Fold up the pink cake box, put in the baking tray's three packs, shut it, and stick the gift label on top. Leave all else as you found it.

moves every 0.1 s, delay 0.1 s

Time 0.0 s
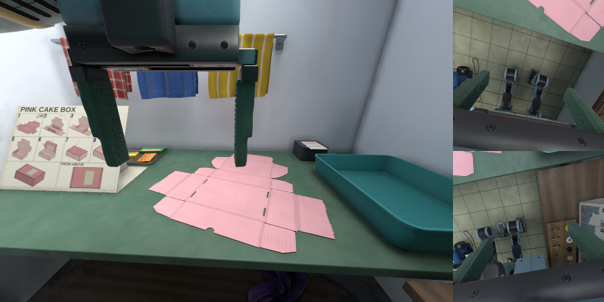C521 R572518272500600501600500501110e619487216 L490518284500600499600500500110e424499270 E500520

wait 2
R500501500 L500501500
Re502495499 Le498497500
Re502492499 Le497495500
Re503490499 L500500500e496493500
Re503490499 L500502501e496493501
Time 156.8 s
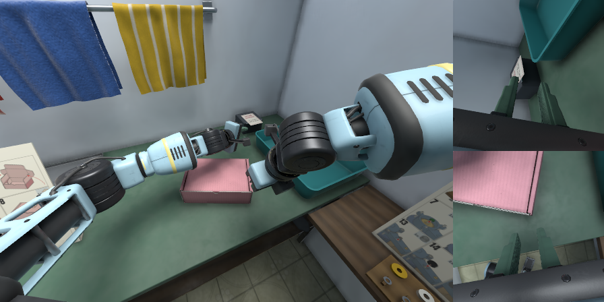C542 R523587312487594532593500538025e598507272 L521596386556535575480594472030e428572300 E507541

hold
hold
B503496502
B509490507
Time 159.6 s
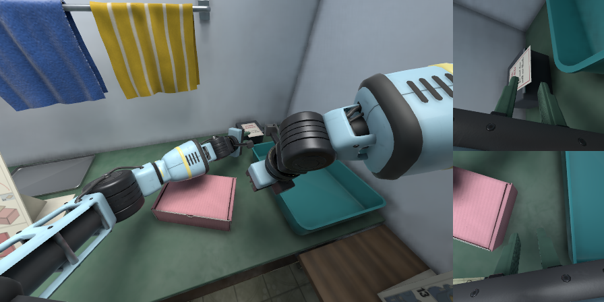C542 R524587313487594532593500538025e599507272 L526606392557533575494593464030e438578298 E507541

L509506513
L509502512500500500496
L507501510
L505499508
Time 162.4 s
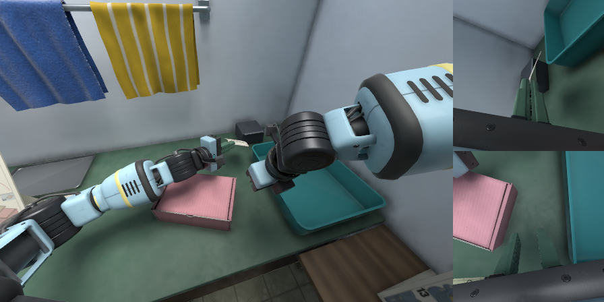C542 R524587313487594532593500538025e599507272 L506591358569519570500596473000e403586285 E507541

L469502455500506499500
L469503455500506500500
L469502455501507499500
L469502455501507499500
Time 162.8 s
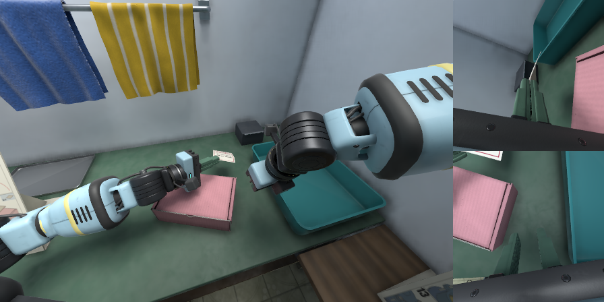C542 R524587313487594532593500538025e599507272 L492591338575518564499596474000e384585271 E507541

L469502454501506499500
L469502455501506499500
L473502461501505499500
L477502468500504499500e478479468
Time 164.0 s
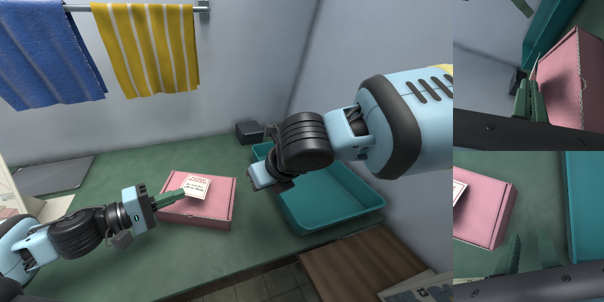C542 R524587313487594532593500538025e599507272 L472592309583516554497597476000e361571241 E507541

R475504512500504500500 L500504509500501498500
R466506515501504500500 L499508509
R464506516501504500500e462502515 L499511504
R465505515501505500500 L499512499
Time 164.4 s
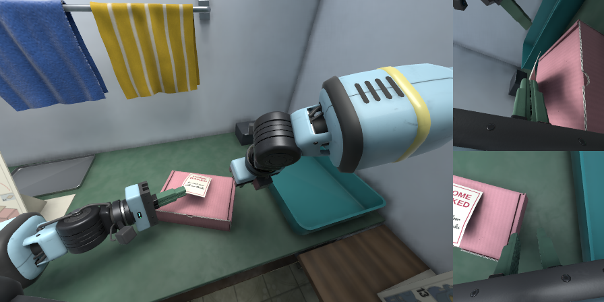C542 R513589317488594533594500533025e589509277 L472594311584514553499597476000e362573242 E507541

R466504515501505500500 L499512497
R466505515501504500500 L499512497
R466506516501504500500 L500512497
R467507514500504500500e464510507 L500510497
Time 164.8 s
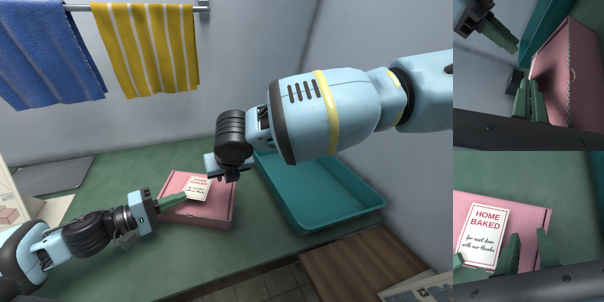C542 R498591324491594534596500526025e573511283 L472599310584514553499597476000e363577239 E507541

R470508512500504500500 L500508498
R474512510501503500500 L499506498
R477516507 L500504499
R480519505
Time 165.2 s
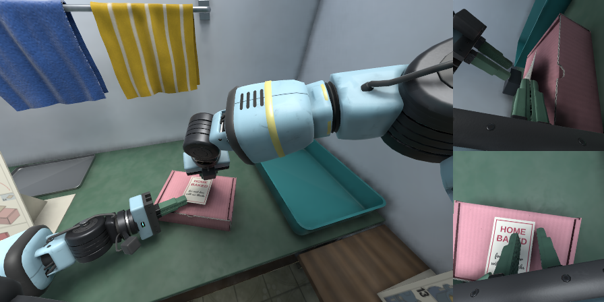C542 R485596329493594535598499521025e558517285 L472602309584514553499597476000e364580237 E507541

R482521503
R488520502e486511501
R496518500
R500511500
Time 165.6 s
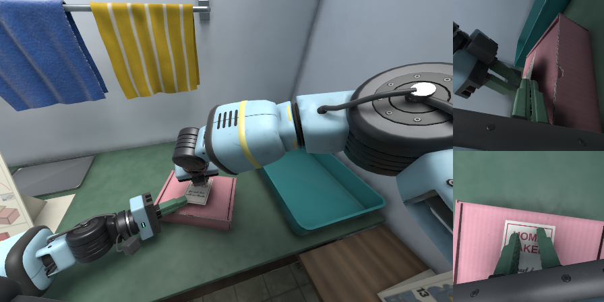C542 R479605330493593535598499521025e550524287 L472603309584514553499597476000e364580237 E507541

L500501500
hold
hold
hold
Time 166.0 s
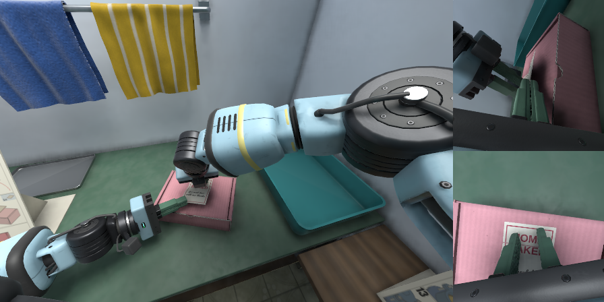C542 R479606330492593535598500521025e550524287 L472603309583514553499597476000e364580237 E507541

hold
L500499500
L500499499
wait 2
L500497499500500500512
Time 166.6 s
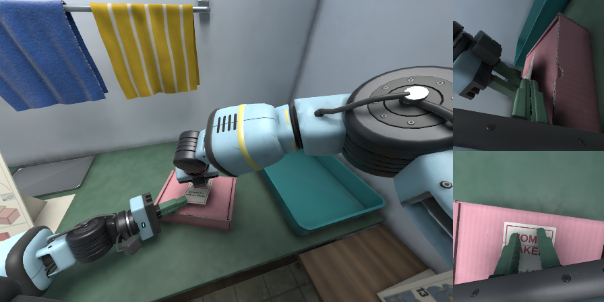C542 R479606330492593535598500521025e550524287 L472603309583515553499597476000e364580237 E507541

L497494499500500500515
L486494499
L473496500500500500509
L465495504501500500500
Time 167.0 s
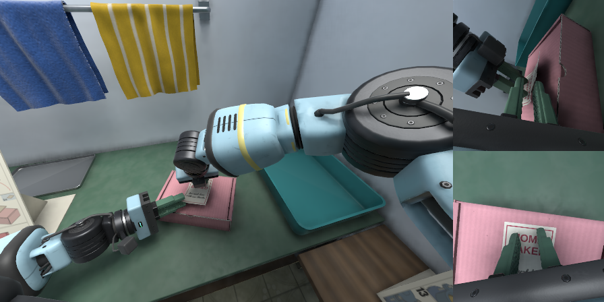C542 R479606330492593535598500521025e550524287 L469601309583515553499597476015e362578236 E507541

R500503499 L462493509502500499513
R500497494 L460492513503500499500
R499491488 L457491515504500499513e496492482
R498490483e505494499 L456490515504500500500e497494484
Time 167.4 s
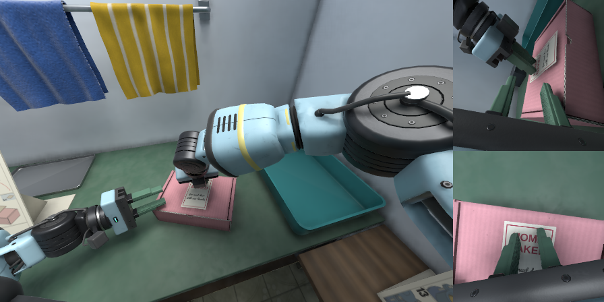C542 R479605329493593535598500521025e550524287 L453598312583513554499598478037e359571226 E507541

R497497480e506501501 L459490514503500500500e498496488
R498506485e503506502 L475494509e499498494
R499511492e500506502 L491498504e500500498
R500510497 Le500501499
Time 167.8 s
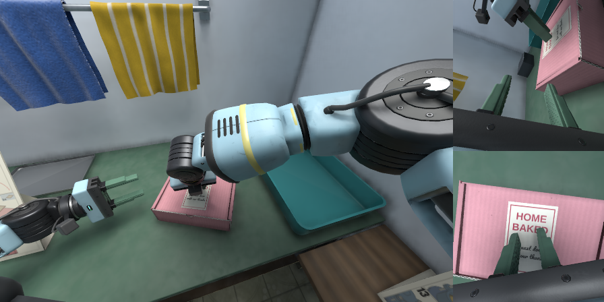C542 R478604322493593535598500522025e551523287 L437594317584511554499598482050e358569221 E507541

R500505498
R499496494
R498490488
R497490482
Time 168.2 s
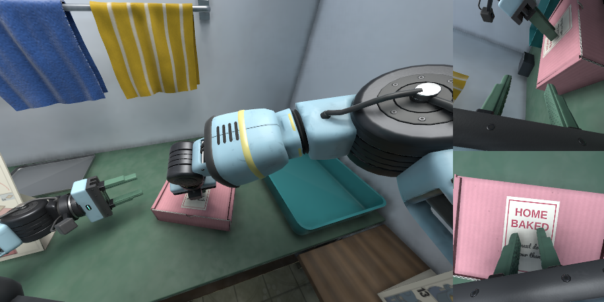C542 R478605320493593535598500521025e551524287 L437594317584511554499598482050e358569221 E507541

R497497478
R497506483
R499511492 L500500500
R500510497e501510503
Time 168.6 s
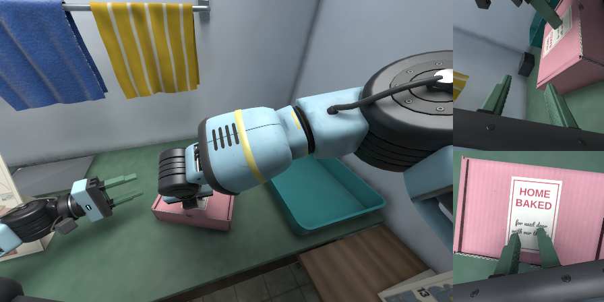C542 R476604312493593535598499521025e550522286 L437594317584510554499598482050e358569221 E507541

R500506499500500501500e504512504
Re503509503
R500503500
hold
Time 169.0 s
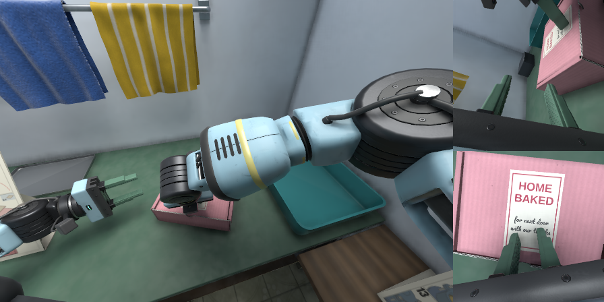C542 R476606312492593535598500521025e551525287 L437594317584510554499598482050e358569221 E507541

hold
R502488500499500500509 L497492497500500500510
R506473500499500500520 L494484493500500500520
R519469498500499500500 L494481490
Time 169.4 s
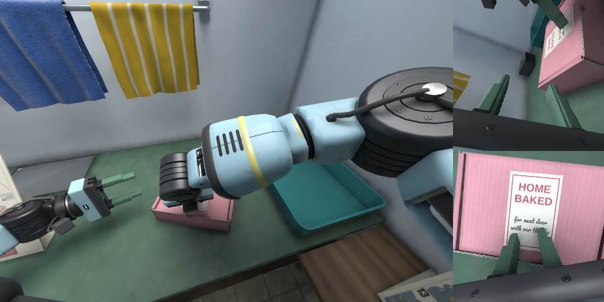C542 R477603311492593535598500521035e552525287 L436592316583510554499598482062e358568220 E507541

R534475496500498500515e536479495 L494481490500500500511
R545479495499497500500e545480493 L494481491
R549480495499496499511e550482490 L494482492
R549480495499496499500e552486487 L496489495
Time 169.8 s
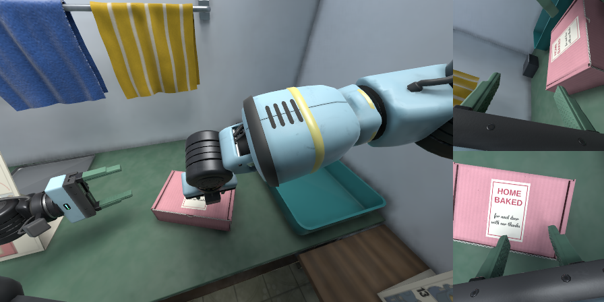C542 R492592310491594534597500525064e567516285 L433584312583511554499598482080e357565214 E507541

R549481494499497500512e552490484
R550480494499497500500e553492480 L500499500
R547481495499497500500e548493478
R529489497499498499500
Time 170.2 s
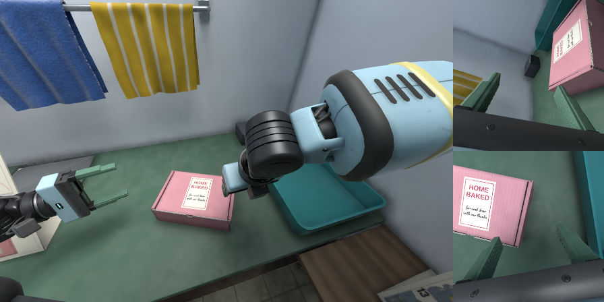C542 R514583308489594533595500530080e590511278 L433582311583511554499598482080e357564212 E507541

hold
R500501500
hold
hold
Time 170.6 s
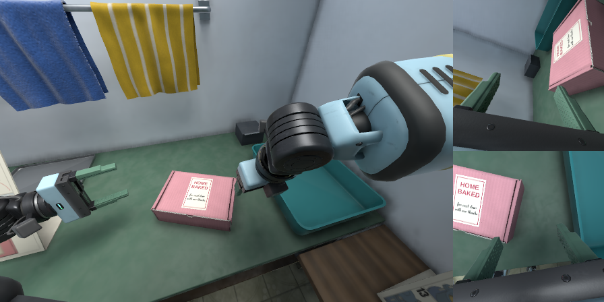C542 R519581307490594533595500531080e598510275 L433582311583510554499598482080e357564212 E507541

hold
hold
hold
hold
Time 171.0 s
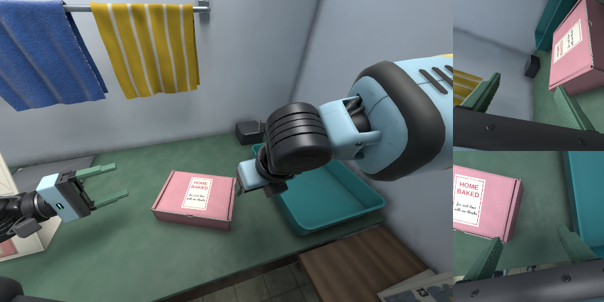C542 R519581307490594533595500531080e597510275 L433582312583510554499598482080e357564212 E507541

hold
hold
hold
hold
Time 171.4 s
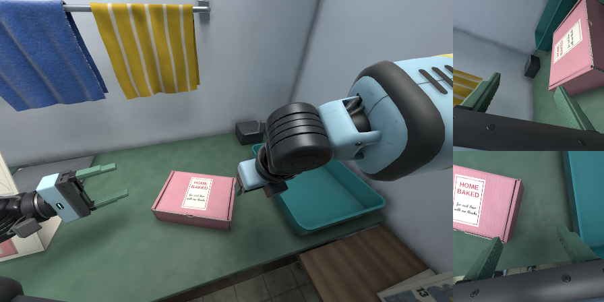C542 R518581307490594533595500531080e597510275 L433582312583510554499598482080e357564212 E507541

done
